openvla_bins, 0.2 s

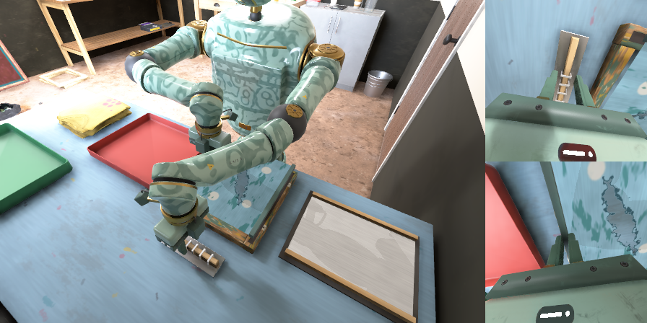R -91 8 686, -3 73 68, 86 36 -35, 11. L -127 189 535, -5 72 69, 52 -57 64, 33. Base. Camera 1349, 3 -73 -68

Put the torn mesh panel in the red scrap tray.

108 123 126 129 111 113 0 130 122 121 128 128 128 80 128 128 128
